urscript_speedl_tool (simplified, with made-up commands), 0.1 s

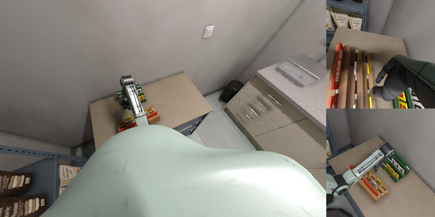R -251 755 427, 37 92 -16, -92 39 12, 2, tips 25 31 149, 27 60 147, 7 43 87, -12 40 81. Camera 889, 0 87 49, 100 0 0

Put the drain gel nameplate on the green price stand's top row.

speedl(in_tool([0.089, -0.023, -0.001, -0.22, 0.32, 0.60]), a=5)
rq_move(251)
set_thumb([0.000, 0.000, 0.000])
set_index([0.000, 0.000, 0.000])
set_middle([0.000, 0.000, 0.000])
set_ring([0.000, 0.000, 0.000])
